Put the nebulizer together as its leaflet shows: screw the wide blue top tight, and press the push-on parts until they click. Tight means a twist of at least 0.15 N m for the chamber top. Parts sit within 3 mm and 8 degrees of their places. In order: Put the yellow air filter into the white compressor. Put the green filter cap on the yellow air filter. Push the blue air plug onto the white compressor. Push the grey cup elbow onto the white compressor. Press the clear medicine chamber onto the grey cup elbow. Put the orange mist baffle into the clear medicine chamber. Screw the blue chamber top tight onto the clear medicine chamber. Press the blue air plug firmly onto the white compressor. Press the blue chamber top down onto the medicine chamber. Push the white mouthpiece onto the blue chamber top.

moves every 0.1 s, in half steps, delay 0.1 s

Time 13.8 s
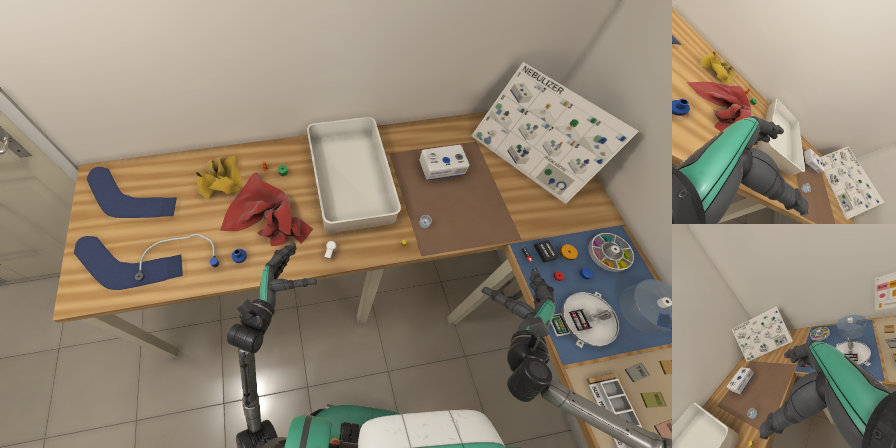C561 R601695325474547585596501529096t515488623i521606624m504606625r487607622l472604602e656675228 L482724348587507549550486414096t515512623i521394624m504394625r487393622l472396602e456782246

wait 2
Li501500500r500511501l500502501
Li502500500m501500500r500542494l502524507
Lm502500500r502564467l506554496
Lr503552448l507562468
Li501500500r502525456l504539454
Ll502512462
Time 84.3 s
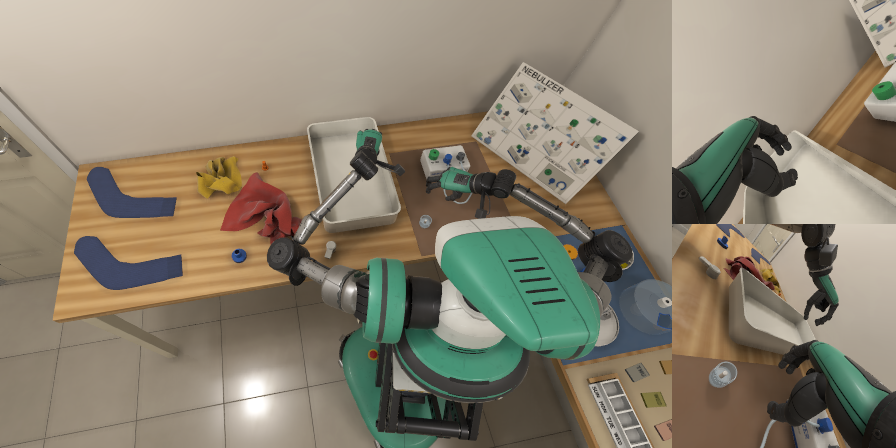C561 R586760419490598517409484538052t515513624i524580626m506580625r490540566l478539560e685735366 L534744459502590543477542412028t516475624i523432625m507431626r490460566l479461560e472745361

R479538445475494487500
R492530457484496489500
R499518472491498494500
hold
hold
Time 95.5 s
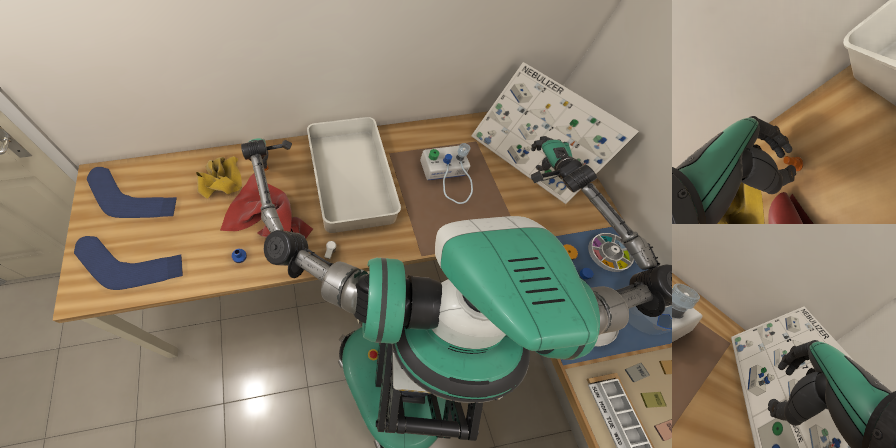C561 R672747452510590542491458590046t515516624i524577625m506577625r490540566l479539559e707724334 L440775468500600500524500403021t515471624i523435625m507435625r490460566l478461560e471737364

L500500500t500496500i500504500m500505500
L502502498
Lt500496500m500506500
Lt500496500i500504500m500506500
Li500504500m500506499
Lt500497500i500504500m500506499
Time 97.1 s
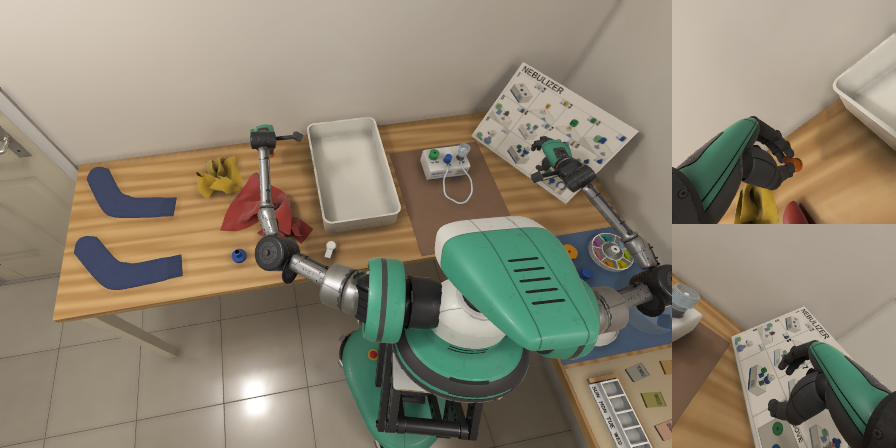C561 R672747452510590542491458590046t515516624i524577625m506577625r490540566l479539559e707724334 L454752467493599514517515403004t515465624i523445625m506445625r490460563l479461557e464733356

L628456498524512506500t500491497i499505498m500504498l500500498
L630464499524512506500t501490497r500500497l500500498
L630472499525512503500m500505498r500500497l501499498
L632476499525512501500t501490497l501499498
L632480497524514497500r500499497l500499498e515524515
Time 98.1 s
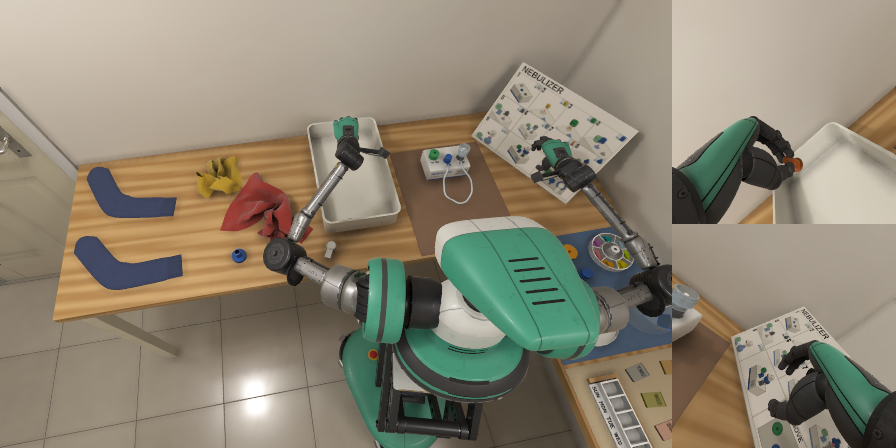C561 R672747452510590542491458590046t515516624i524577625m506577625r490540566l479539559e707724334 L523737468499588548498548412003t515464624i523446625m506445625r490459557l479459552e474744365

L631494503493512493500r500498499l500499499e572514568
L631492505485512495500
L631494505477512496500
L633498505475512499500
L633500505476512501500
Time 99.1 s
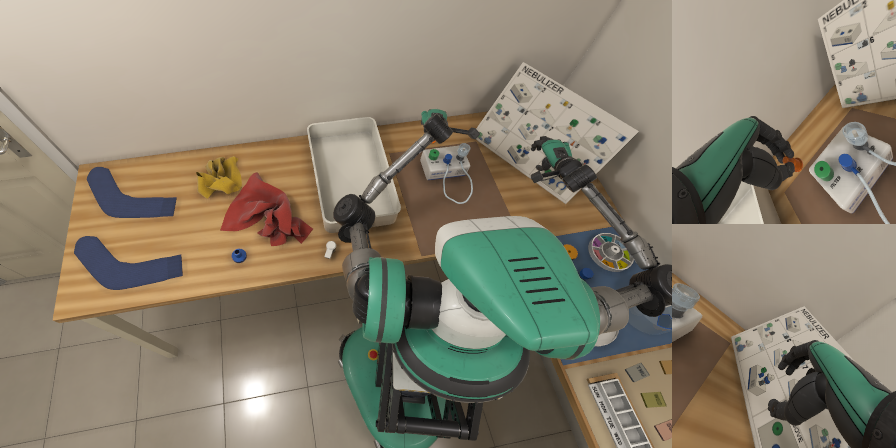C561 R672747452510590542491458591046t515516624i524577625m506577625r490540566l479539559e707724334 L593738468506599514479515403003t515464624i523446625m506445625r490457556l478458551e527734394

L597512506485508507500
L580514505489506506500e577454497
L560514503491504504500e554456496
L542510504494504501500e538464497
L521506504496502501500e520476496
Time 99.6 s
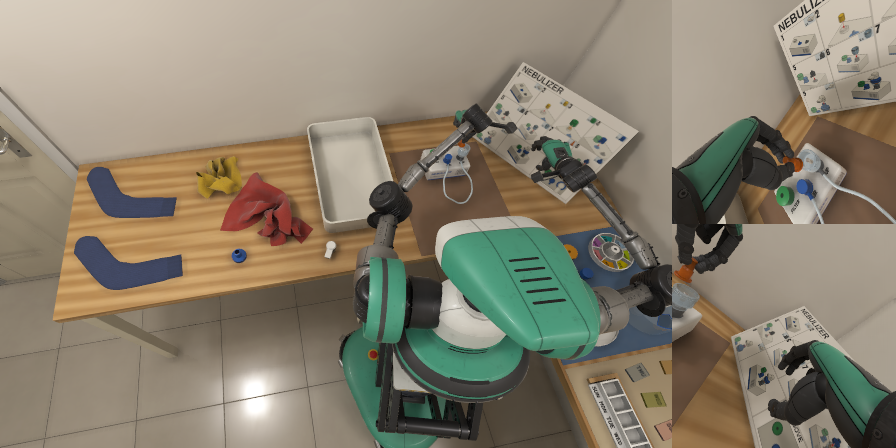C561 R672747452510590542491458590046t515516624i524577625m506577625r490540566l479539559e707724334 L615741468500600501472501404003t515464624i523446625m506445625r490457556l478458551e546721393

Le506492499
hold
hold
Lt499491497
L500500498
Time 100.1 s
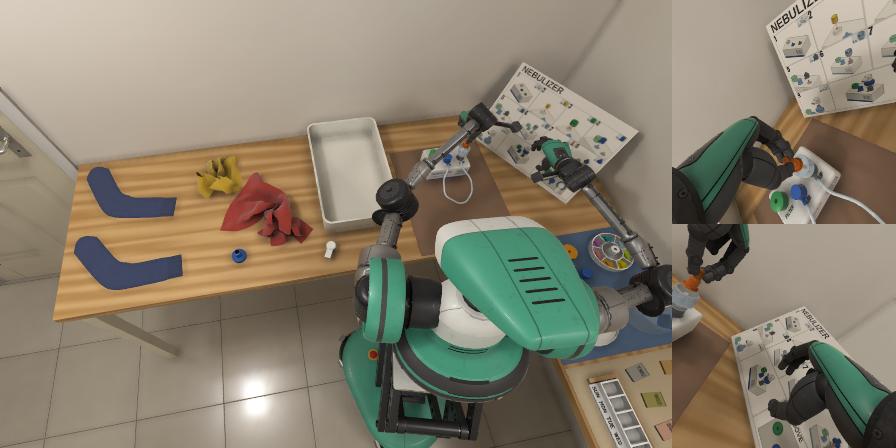C561 R672747452510590542491458590046t515516624i524577625m506577625r490540566l479539559e707724334 L616742469500600500471500404003t515464624i523446625m506445625r490457556l478458551e547720393

L502502498504500499500
L502506498508500498500
L502510498508500498500e478510502
L500512498506500499500e482502503
L500510498e488498502
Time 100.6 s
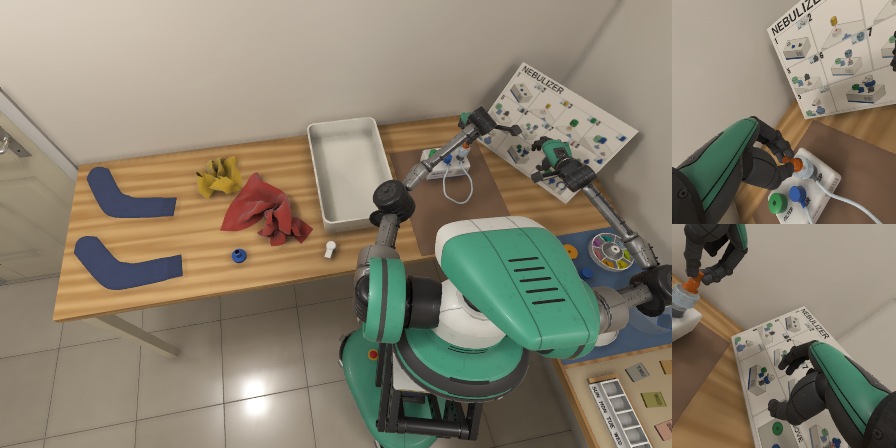C561 R672747452510590542491458590046t515516624i524577625m506577625r490540566l479539559e707724334 L617743468501600505472505404003t514464624i523446625m506445625r490457556l478458551e543722394

L500510498e494500503
L500512500e494500501
L500512500e496500503
L500510500e496498501
L500512500e496500501
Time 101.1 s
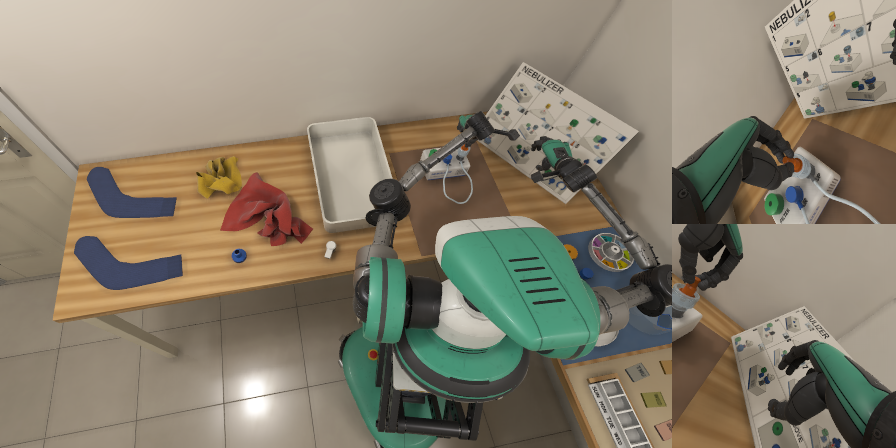C561 R672747452510590542491458590046t515516624i524577625m506577625r490540566l479539559e707724334 L617747468501600505472505404003t514464624i523446625m506445625r490457556l478458551e542722394

L500510500t499494498i500503499m500503498e496500501
L500512498
L500510498l500501500
L498510500
L498512500
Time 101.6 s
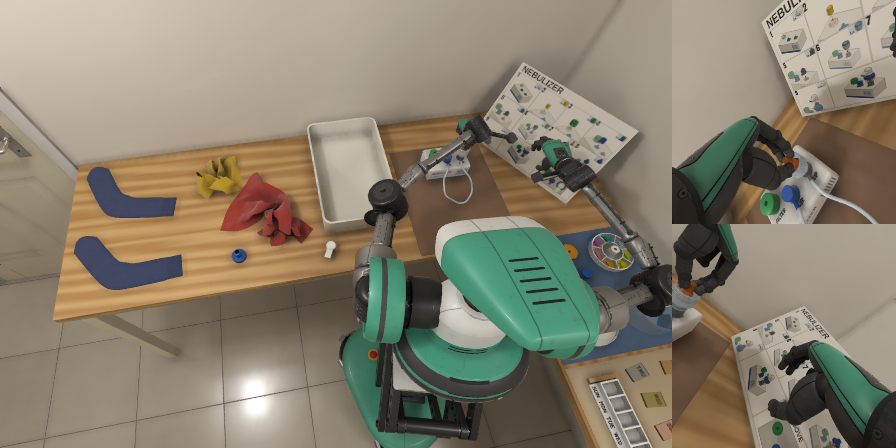C561 R672747452510590542491458591046t515516624i524577625m506577625r490540566l479539559e707724334 L617749468501600505472505404004t514465624i524446625m506445625r490457556l478458551e541723394

L500510500
L500498500t500493498m500504498
L500498500t501493498i499503499m500505498
hold
hold
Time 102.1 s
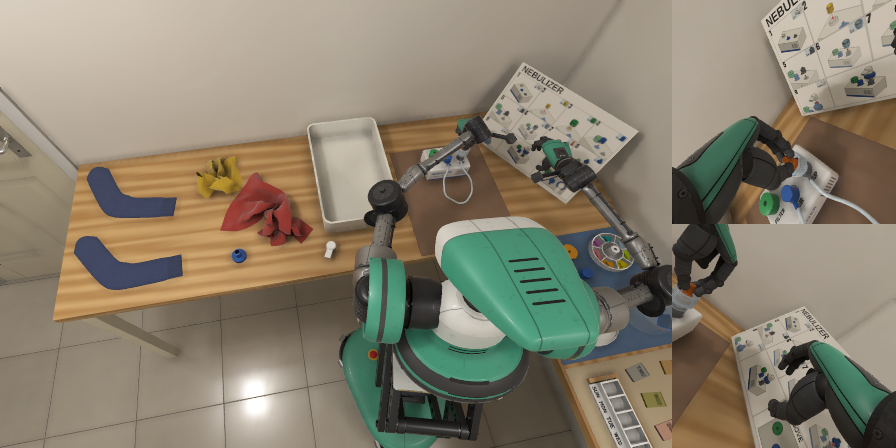C561 R672747452510590542491458591046t515516624i524577625m506577625r490540566l479539559e707724334 L617750469501600505472505404004t514464624i524446625m507445625r490457556l478459551e541723394

hold
hold
Lt500494498m499504498
L500498500t500498500i500501500m500501500
Lt500501500i500499500m500499500
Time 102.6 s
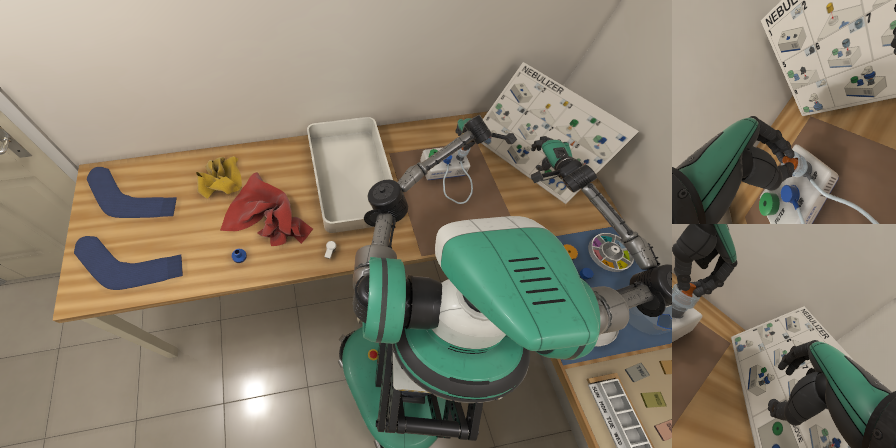C561 R672747452510590542491458590046t515516624i524577625m506577625r490540566l479539559e707724334 L617750468501600505472505404004t514464624i524446625m506445625r490457556l478459551e541723394

Lt500501500
L500498498t500502500i500498500m500498500
L500494498t500503500i500497500m500498500
L498476498t500506500i500493500m500493500r500500501l500500501
L493460497502498500500t500503500i500495500m500496500r500502503l501502502
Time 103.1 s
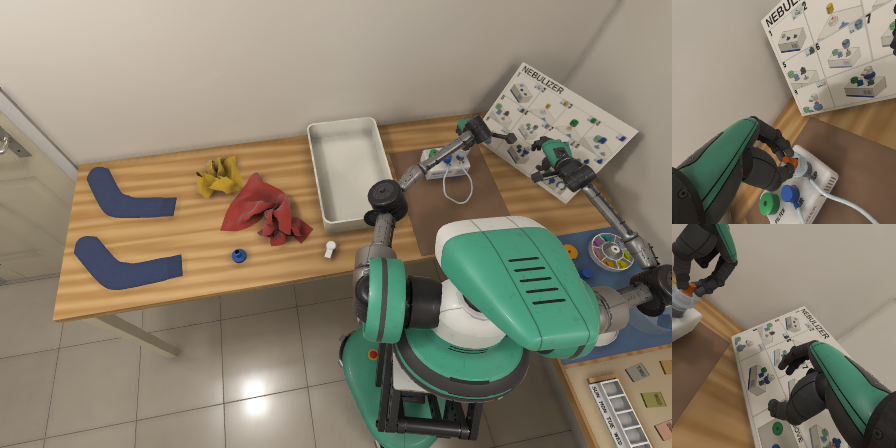C561 R672747452510590542491458590046t515516624i524577625m506577625r490540566l479539559e707724334 L617749468501600505472505404010t514467624i524443625m507442625r490457556l478459551e541722394

L466458492507494497500t501507500i500491500m500492500r500503504l501502505
L430466487513490491500t501510500i500489500m500490500r500502506l501501503
L397476483518486488500t501508500i500490500r500501504l500500502
L378484479520484488500m500494500l500500502e367534489
L371490476522484490500r500500502
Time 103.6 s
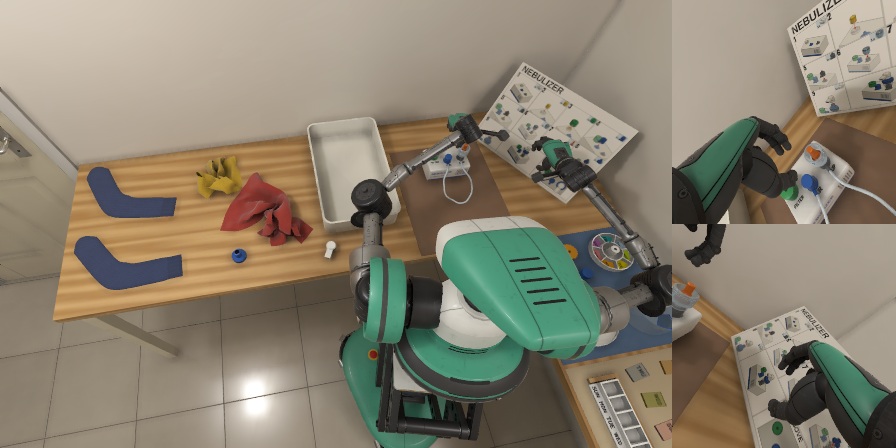C561 R672747452510590542491458590046t515516624i524577625m506577625r490540566l479539559e707724334 L601740466507598516480517404034t515478624i524429625m507429625r490460562l478460555e519727395

L369494475523484492500r500500502
L371498474523482492500r500500502l500500502
L369500476523482493500r500500502
L370502482524482495500r500500502e389512432
L370502491524482497500l501500501e398502426
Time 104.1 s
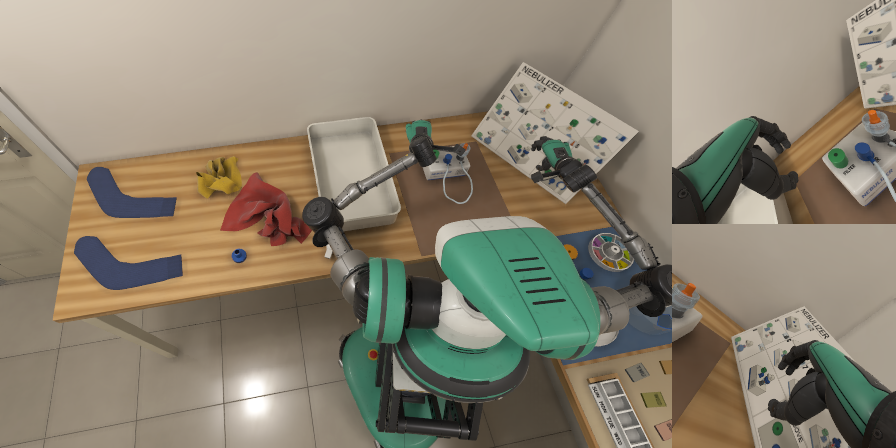C561 R672747452510590542491458590046t515516624i524577625m506577625r490540566l479539559e707724334 L567738461510592538497539408036t515479624i524428625m507428625r490460565l478461558e487734381

L372502504518482501500l501500501e417496430
L373504516511482502500e433490438
L373506516505482505500l500500501e442482442
L371508509499482506500
L373508494493482505500
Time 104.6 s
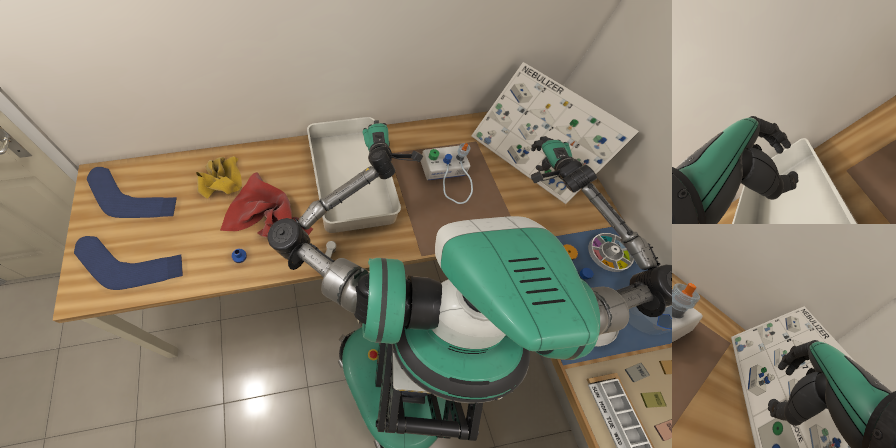C561 R672747452510590542491458591046t515516624i524577625m506577625r490540566l479539559e707724334 L534739464502587550511550414036t515479624i524428625m507428625r490460566l479461559e469731364

L374510480486482503500
L377510467480484502500
L381512456476484501500
L386518447473482499500
L387522444473482499500
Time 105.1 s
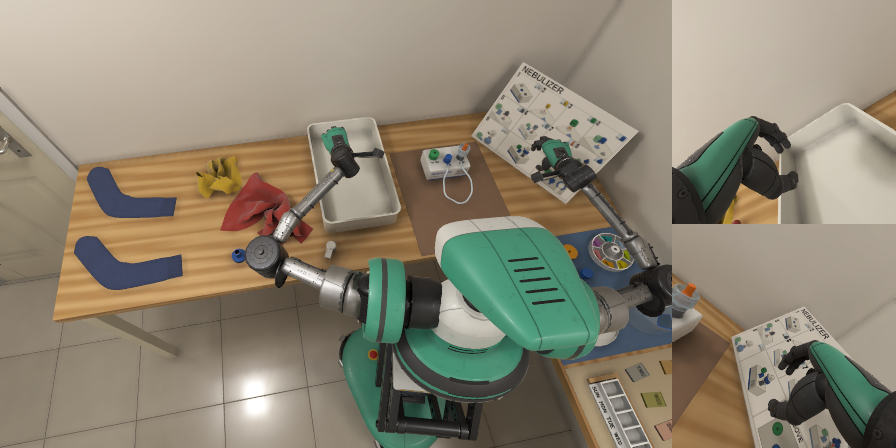C561 R672747452510590542491458590046t515516624i524577625m506577625r490540566l479539559e707724334 L501743456494593536523536410036t515479624i524428625m507428625r490460566l479461560e458722347

L384526457473482497500
L379528475472484493500
L385532486474484491500
L396534488476486492500
L413536490480488494500
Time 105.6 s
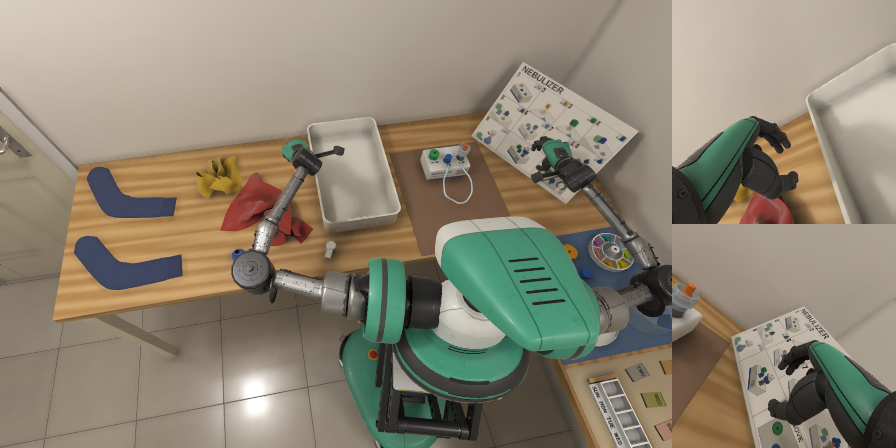C561 R672747452510590542491458590046t515516624i524577625m506577625r490540566l479539559e707724334 L471751447495599512538513409036t515479624i524428625m507428625r490460566l479461560e455716338

L429534491484488493500
L450530493489490494500
L464524495491494496500
L481514498
hold
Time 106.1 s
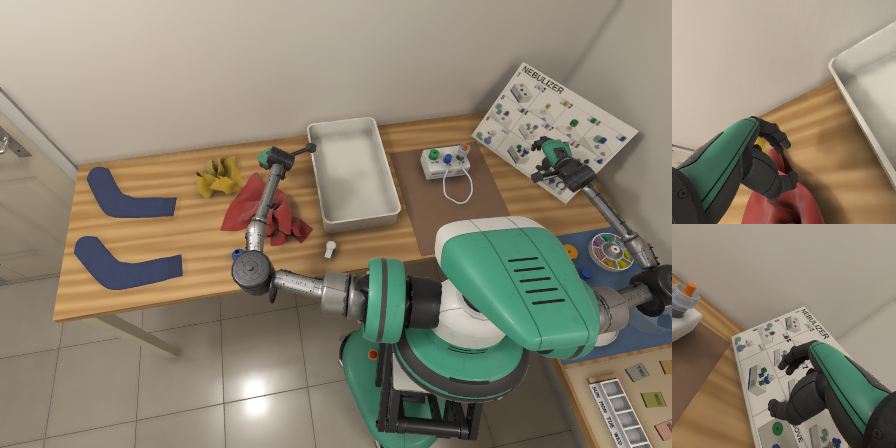C561 R672747452510590542491458590046t515516624i524577625m506577625r490540566l479539559e707724334 L456759445501600500546500411036t515479624i524428625m507428625r490460566l479461560e456717338

hold
hold
hold
B499500501
B493498510
B481495527
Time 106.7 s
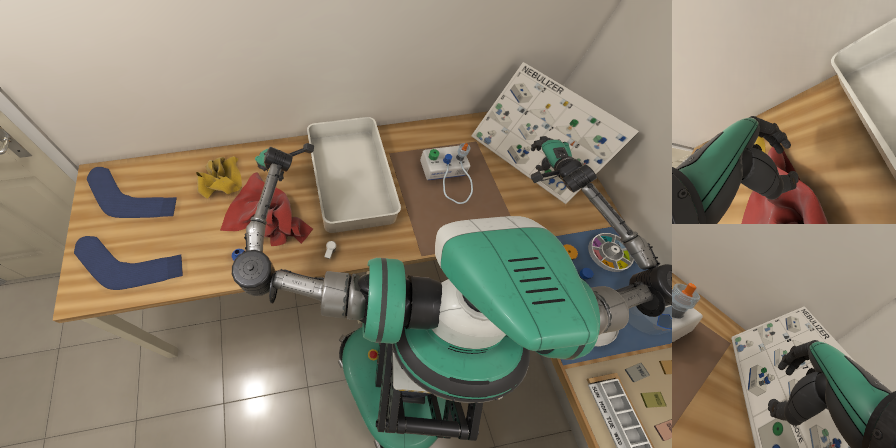C561 R670747453510590542490459591046t515516624i524577625m506577625r490540566l479539559e707724334 L455759444500600499546499411036t515479624i524428625m507428625r490460566l479461560e455717336

B467492545
B457490558
B452488564
B453488563
B460489555
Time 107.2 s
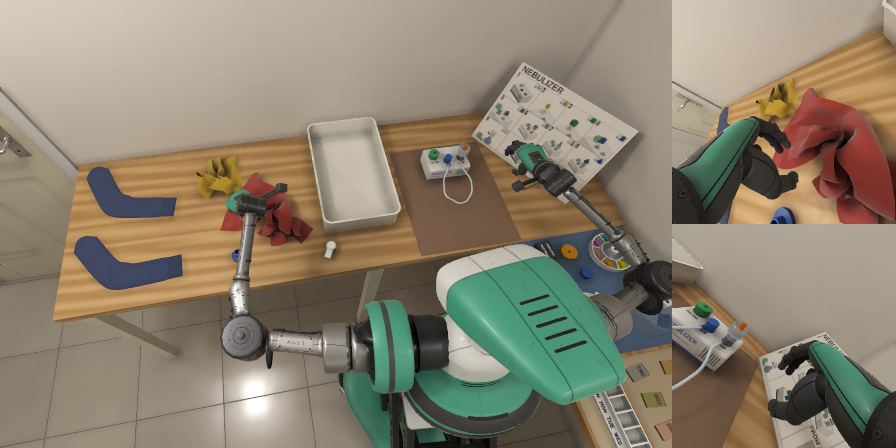C561 R643746445501590544472458587046t515516624i524577625m506577625r490540566l479539559e703724337 L434759393500600500563500423036t515479624i524428625m507428625r490460566l479461560e456717289

B471492541
B484496522
hold
hold
hold
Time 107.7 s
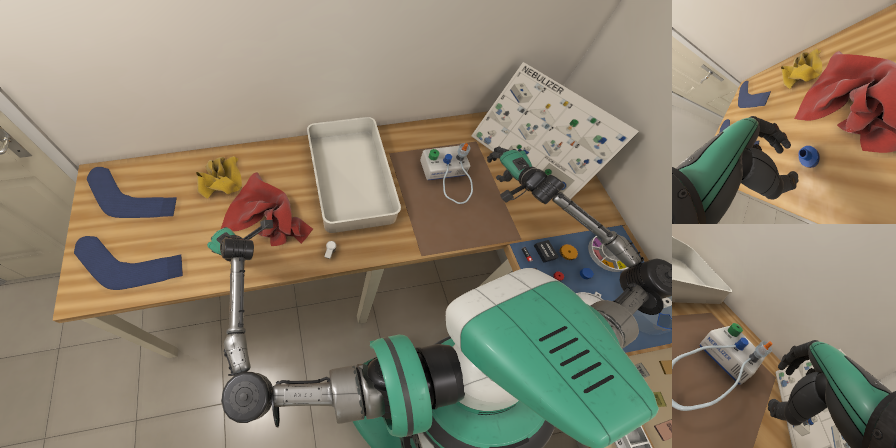C561 R634747442498590544466458584046t515516624i524577625m506577625r490540566l479539559e702724338 L429759374500600500569500428036t515479624i524428625m507428625r490460566l479461560e459717272

hold
hold
hold
hold
hold
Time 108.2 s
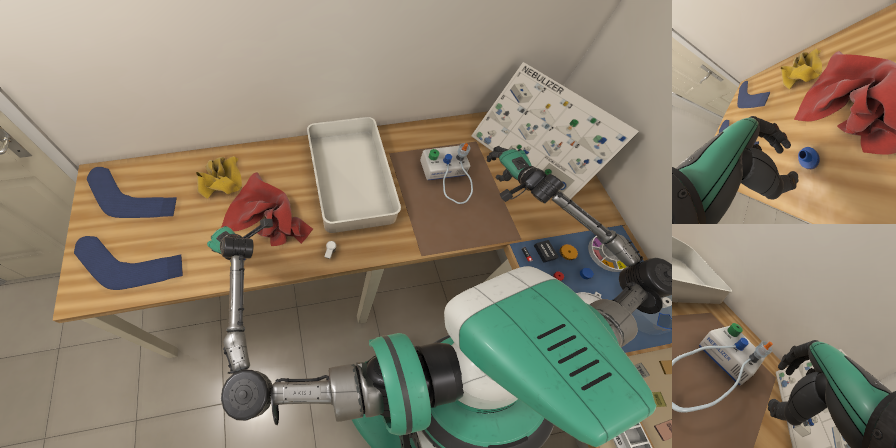C561 R634746442498590544466458584046t515516624i524577625m506577625r490540566l479539559e702724338 L429759374500600500569500428036t515479624i524428625m507428625r490460566l479461560e459717272

hold
Rt500496501i499505501m500494498
Rt500488502i497515502m499482487
Rt500478500i495523500m499470469
Rt500477498i494522497m500475459
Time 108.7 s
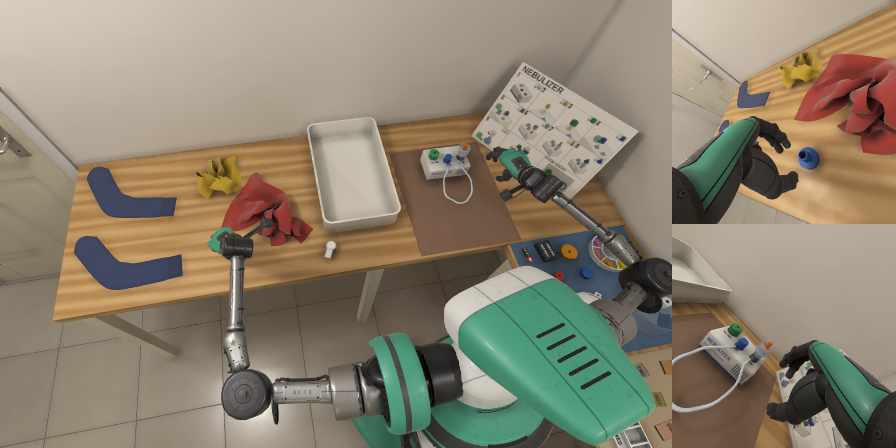C561 R634747442498590544466458584056t515505626i521593627m505558611r490540566l479539559e702724338 L429759374500600500569500428036t515479624i524428625m507428625r490460566l479461560e459717272

Rt500483497i494513496m501485468
Ri496506498m501495483
Rm501498493
Rm500500494
hold
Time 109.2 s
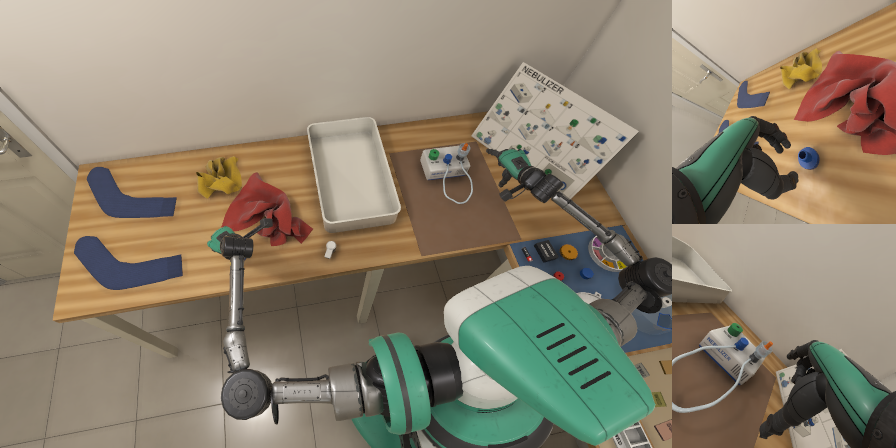C561 R634747442498590544466458584072t515488623i515606624m506543577r490540566l479539559e702724338 L429759374500600500569500428036t515479624i524428625m507428625r490460566l479461560e459717272

hold
L494502513
L488508531
L490520531
L495530515
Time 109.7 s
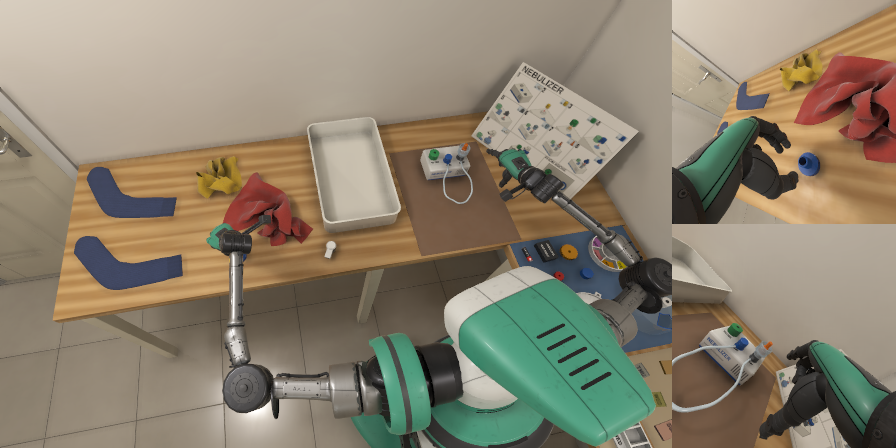C561 R634747442498590543466458584072t515488623i515606624m506544574r490540566l479539559e702724338 L428761379501600500569499428036t515479624i524428625m507428625r490460566l479461560e459720277

L498536502
L500538498
L500540498
L500542500m500501500
L500538500t500499500
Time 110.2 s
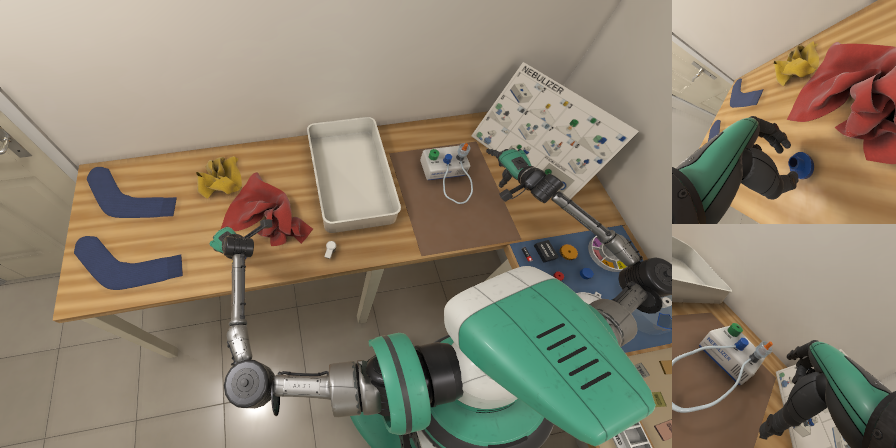C561 R634747442498590544466458584072t515488623i515606624m506544574r490540566l479539559e702724338 L427771379500600500569500428036t515479624i524428625m507428625r490460566l479461560e459722277

L502530500t500493499i499503500m500504499r500500499l500500499
L500516500t500498500i500502500m500501500r499500500l501500500
Lt500495500i500502500m500503500r500500499
Lt500503501i500499501m500499501r500500501
hold
Lt500501500i500501500m500501500
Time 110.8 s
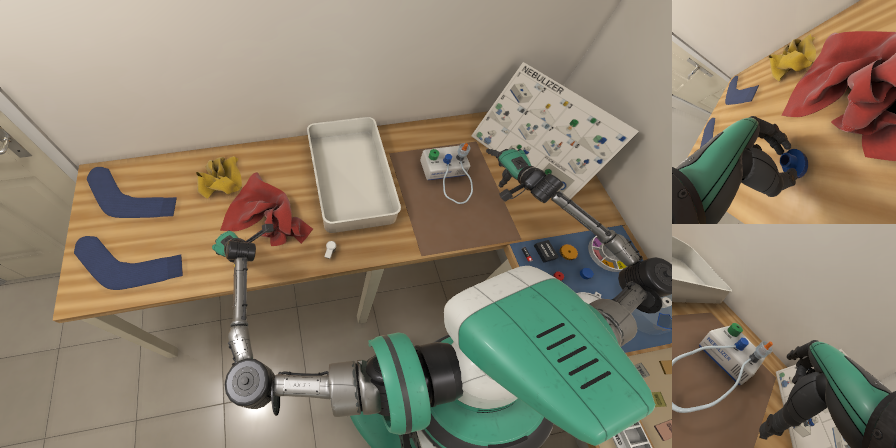C561 R634747442498590543466458584072t515488623i515606624m506544574r490540566l479539559e702724338 L427775379500600500569500428032t515477624i523429626m507430626r490460566l479461560e459723277

R495494487 L502500498t500496500i500507500m500506500
R486490470500500502500 L502502498
R478484449 Lt500496500i500506500m500505500
R469480433498500502500 L500502498t500496500i500507499m500506499
R467480427499498504500 Lt500496500i500506500m500506500
R468486429 L500500500i500506500m500505500
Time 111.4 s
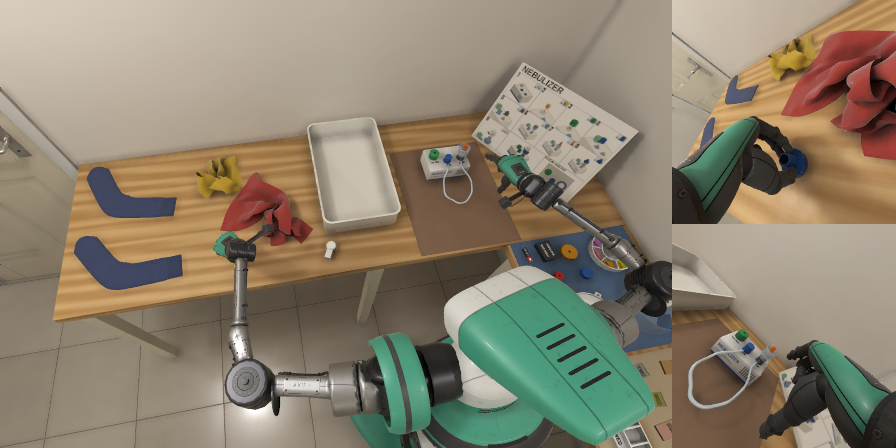C561 R629743431496590544467458584072t515488623i515606624m506544574r490540566l479539559e705722334 L427776379500600500569500428018t515471624i524439625m507438625r490460566l479461560e459722277

R474492442498500502500 Lt500496499i500501499m500501499r500500499
R479498455498500502500 Lt501488496i499504498m499504497r500500497l500500498
R487500474 L500486500t502480494i498506497m499507496
R494500489 L500466500t502481494i498508497m499509496r500500497l500500497
L502440500505494505500t501482494i498510497m500510496r500500497
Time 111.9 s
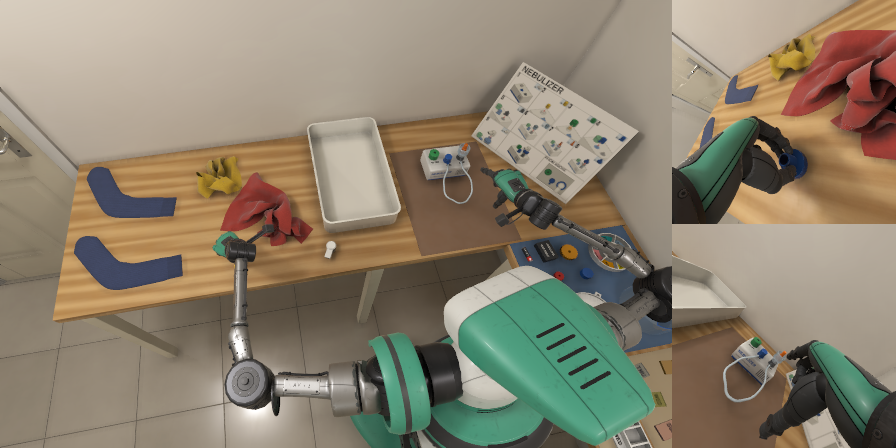C561 R623742419494590544467457584072t515488623i515606624m506544574r490540566l479539559e706721331 L427774379500600500569500428014t516469624i523440625m506439625r490460564l479461558e459722276

L508422500512486512500r500500497l501500498
L522404506520478519500r500500497l501499498
L536394516527472521500t500486496i499507498m499508497r500500497l501499498
L554396526534468520500t500487496l500500498
L572404537538466517500t500485495i499508497m499509496r500499497l500500498
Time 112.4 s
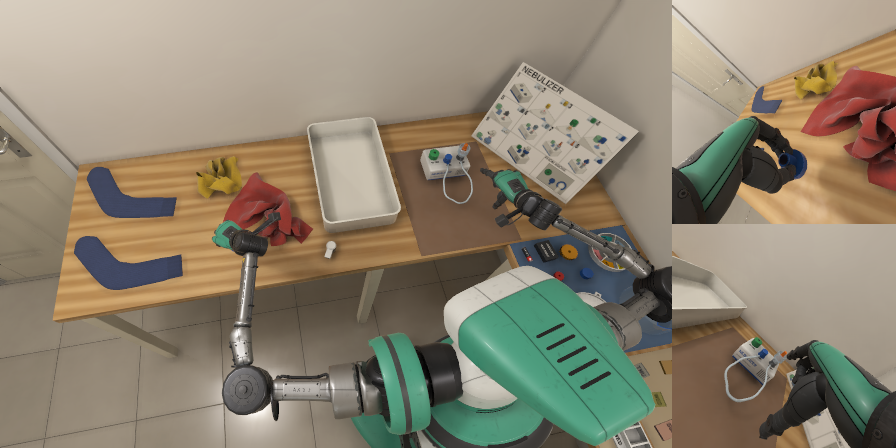C561 R623741419494590543467457584072t515488623i515606624m506544574r490540566l479539559e706721331 L432751381486598515579520442014t516469624i523440625m506439625r490460560l479460554e459719275

L586418546541468512500t501482495i499509497m500510496l500500498
L596432553542470506500t501482494e507534576
L601446558534470495500r499499499l500499499
L604456561523470483500r499499499l500499499
L604468565509472474500
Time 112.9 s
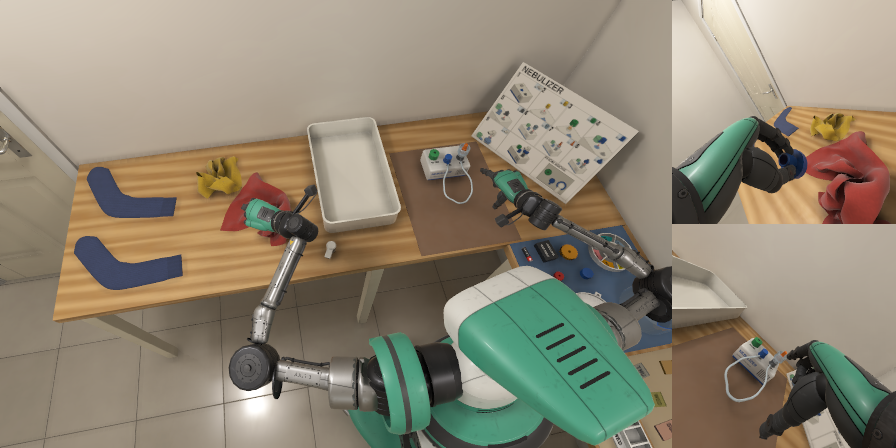C561 R623742419494590543467457584072t515488623i515606624m506544574r490540566l479539559e706721332 L455732395474588540590537477013t515468624i524441625m506439625r490459557l479459552e463728297

L605476569496472468500
L598486563486474470500r500498499l500499499e566460628
L581494551481478475500e547406585
L563496541482480479500e537388554
L563498541482480479500e554396557
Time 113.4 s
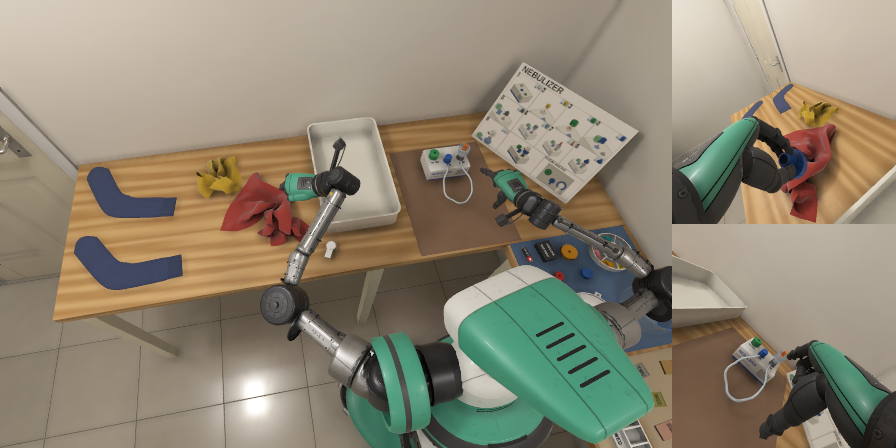C561 R623742419494590543467457584072t515488623i515606624m506544574r490540566l479539559e706720331 L480728410488595528599513498013t515468624i524441625m506439625r490457556l478458551e477715325

R500500498 L573504549478478480500e582410568
L578508556474476483500e613426576
L573512551475476488500e625454569
L559516540480480492500e623474558
L542516527485484495500
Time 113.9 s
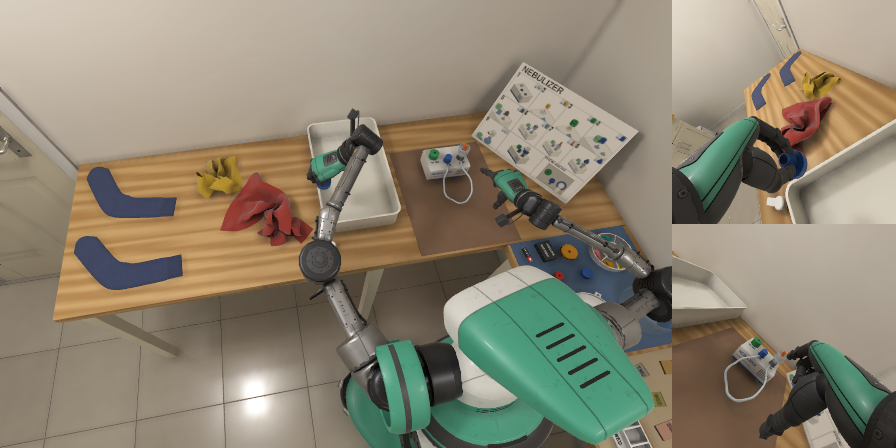C561 R623742419494590543467457584072t515488623i515606624m506544574r490540566l479539559e706720331 L500731421498600506599501517013t515468624i524441625m506439625r490457556l478458551e505699343

L526512517489490496500
L512508508
L500504502500498500500
L498500498
hold
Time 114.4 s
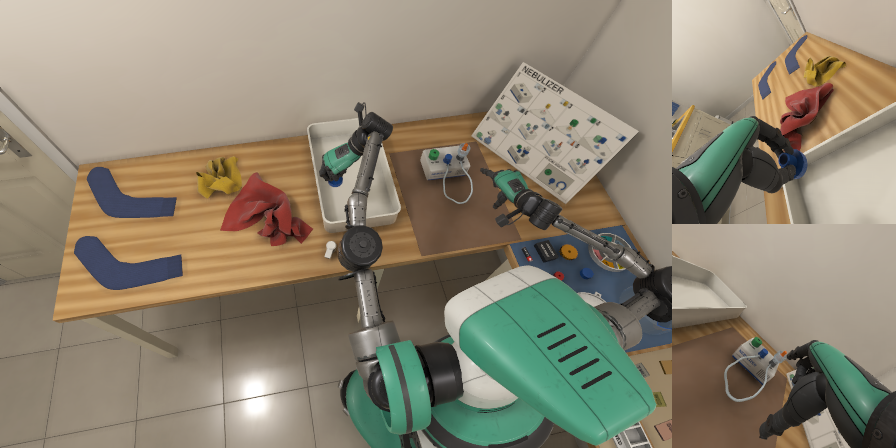C561 R623742419494590543467457584072t515488623i515606624m506544574r490540566l479539559e706720331 L504733424500600500597500523013t515468624i524441625m506439625r490457556l478458551e517699347

hold
hold
B501500495
L498500500 B504501485
B507502472
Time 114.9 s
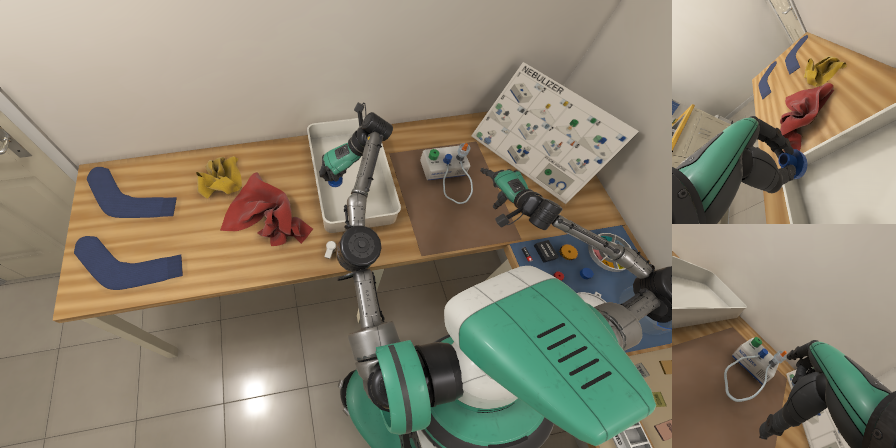C561 R624741419494590543468457584072t515488623i515606624m506544574r490540566l479539559e707720330 L506733425500600500597500523013t515468624i524441625m506439625r490457556l478458551e518699348

B510504460
B512504449
B515505439
B517505432
Lt502483494i498509496 B519505426
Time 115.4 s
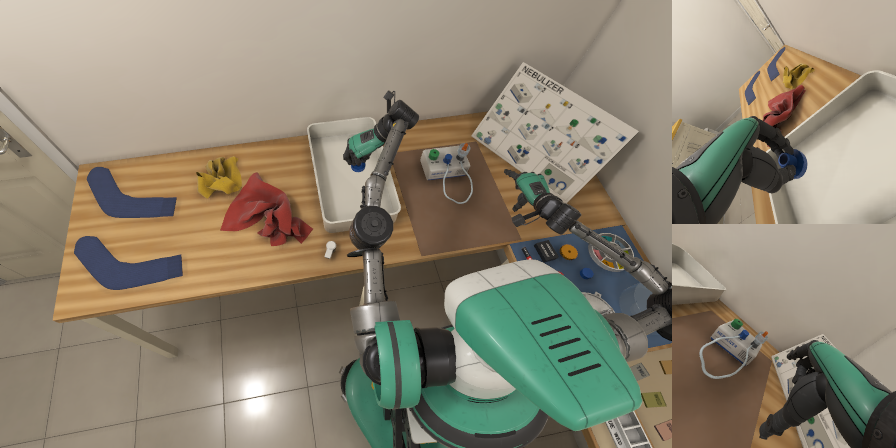C561 R646741416502590544483457589072t515488623i515606624m506544574r490540566l479539559e712720313 L530733443500600500600500505013t515468624i524441625m506439625r490457556l478458551e530699367

B520505422
B520505419
B519506420
B519505423
B518505428
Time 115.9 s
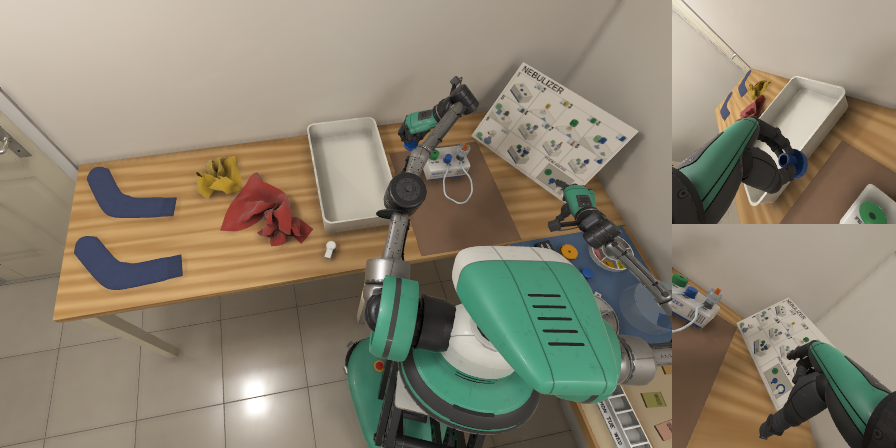C561 R680742404514590541509457590072t515488623i515606624m506544574r490540566l479539559e714720286 L576733463500600500597500477013t515469624i524441625m506439625r490457556l478458551e555699390

B516505435
B514505444
B511503454
B508502465
B505502478
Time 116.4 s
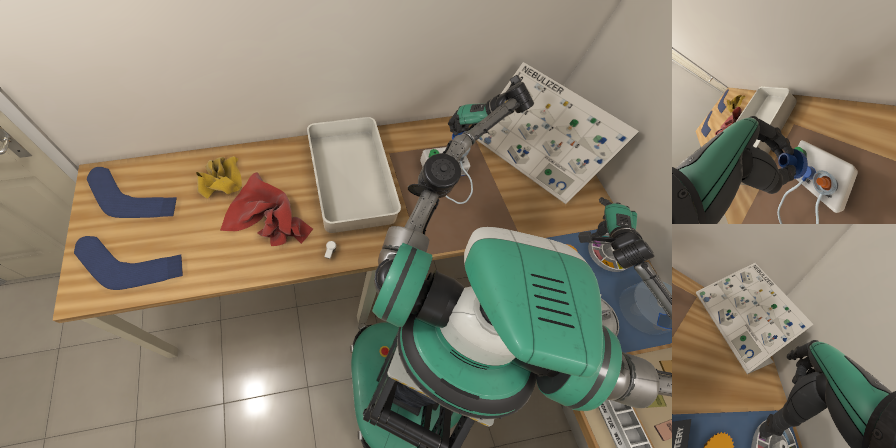C561 R701742390522590538527457586072t515488623i515606624m506544574r490540566l479539559e711720268 L612733469500600500590500457013t515469624i524441625m506439625r490457556l478458551e575699400

hold
hold
hold
hold
hold
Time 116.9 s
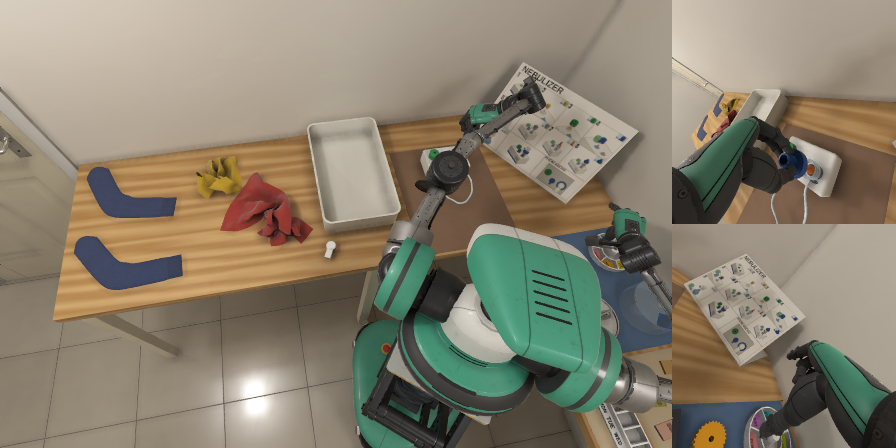C561 R703741387523590537529457585072t515488623i515606624m506544574r490540566l479539559e710720267 L616733469500600500589500455013t515469624i524441625m506439625r490457556l478458551e576699401

hold
hold
hold
L500514500496500503500
L502530502493500505500m500511495
L502534502
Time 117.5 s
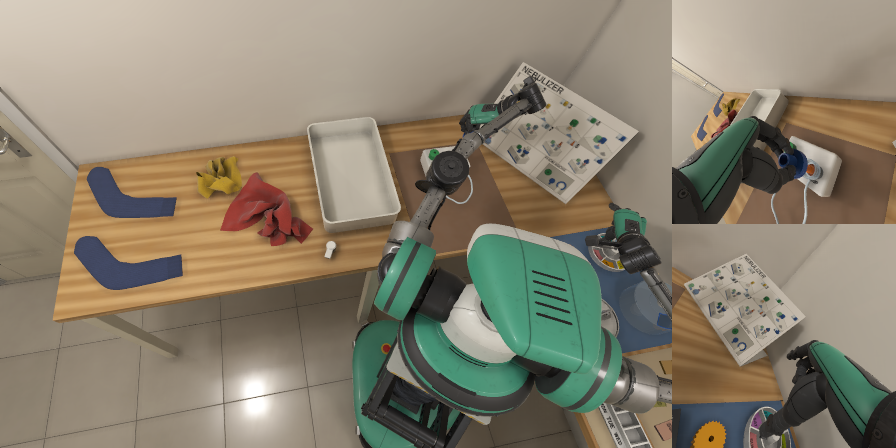C561 R703741387523590537529457585072t515488623i515606624m506544574r490540566l479539559e710720267 L616735469499600498589500455013t515469624i524441625m506439625r490457556l478458551e579701400

L500526502
L498514500
hold
hold
hold
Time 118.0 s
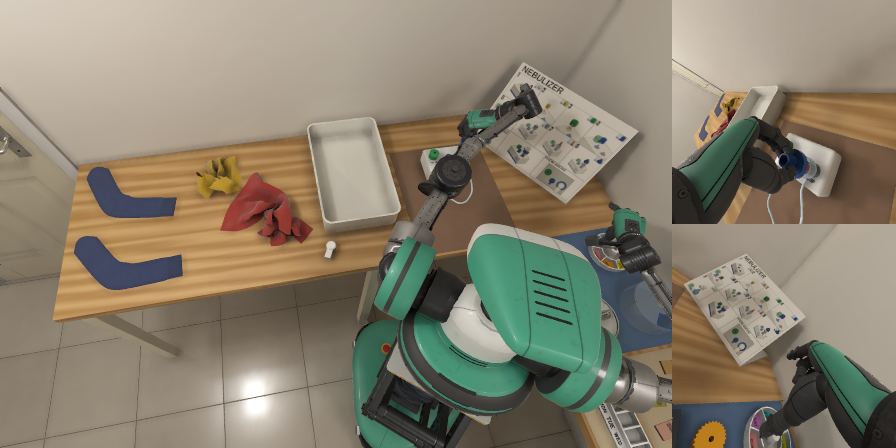C561 R703741387523590537529457585072t515488623i515606624m506544574r490540566l479539559e710720267 L616740469498600497589501455013t515469624i524442625m507439625r490457556l478458551e579703400

L500500500
hold
L500502502
L500502502498500500500
L500506502
L500508500
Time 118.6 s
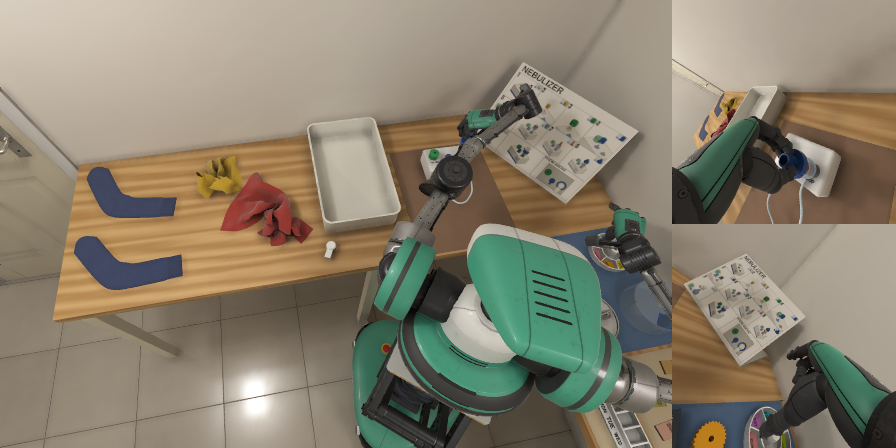C561 R703741387523590537529457585072t515488623i515606624m506544574r490540566l479539559e710720267 L617740469498600496589500455013t515469624i524442625m507439625r490457556l478458551e580703399

L500512500
L500512500
L500512500t503482494i498508498
L500510498
L500510498
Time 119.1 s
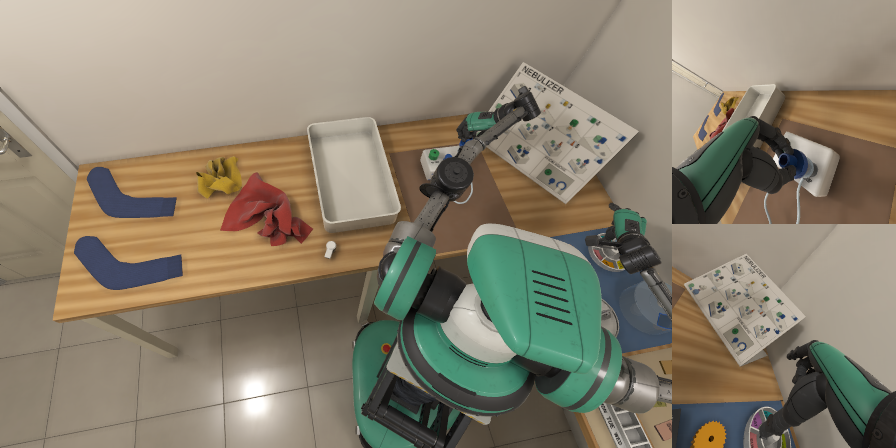C561 R703742387523590537529457585072t515488623i515606624m506544574r490540566l479539559e710720267 L617743469497600496589500455014t516469624i524441625m507440625r490457556l478458551e579705400

L498510500
L500512500t500485495i498507497m499509496
L500512500t500488497i499506498m499507497
L500512500
L500510500
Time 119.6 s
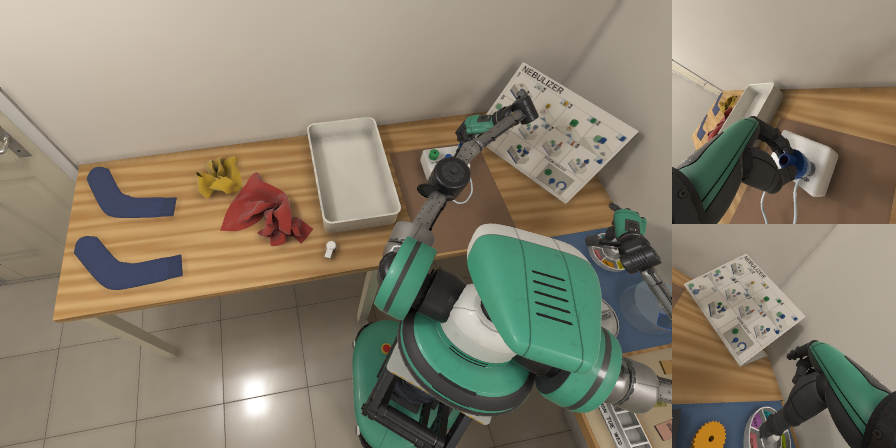C561 R703742387523590537529457585072t515488623i515606624m506544574r490540566l479539559e710720267 L617746469497600496589501455014t517470624i523441625m506440625r490457556l478458551e578706401

L500498500t500485495m500508496
L500498500t500484495i498507497
hold
hold
hold
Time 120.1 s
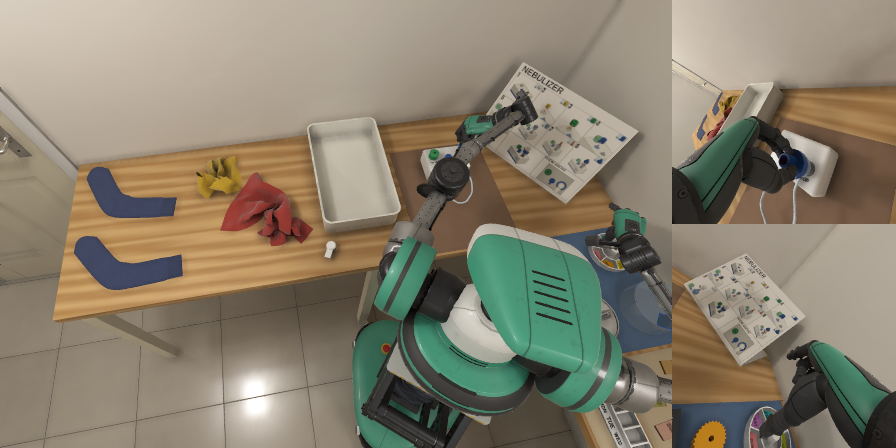C561 R703742387523590537529457585072t515488623i515606624m506544574r490540566l479539559e710720267 L617746469498600496589500455014t516469624i523441625m507440625r490457556l478458551e578706401

hold
Lt499487496i499505498m499507497
hold
Re500486500
hold
Re501478496
hold
